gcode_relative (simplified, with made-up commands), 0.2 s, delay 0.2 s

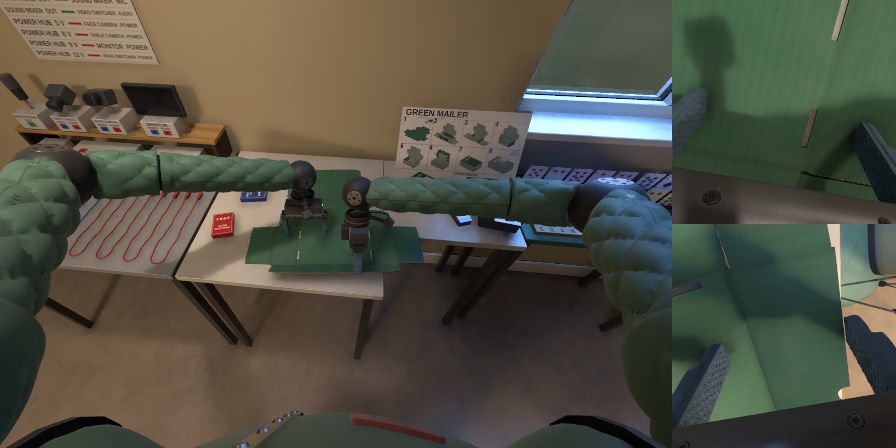R 587 -60 43, -43 0 -90, -90 0 43, 87. L 713 97 16, -20 0 -98, -1 100 0, 110. Base. Head 0 50. Camera 140 0 753, 64 0 -77, 0 -100 0

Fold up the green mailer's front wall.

T1 G91 G1 X-10.7 Y-0.8 Z-4.8 A-0.2 B-15.3 C0.0 S102.2
T2 G91 G1 X-0.7 Y-0.3 Z0.7
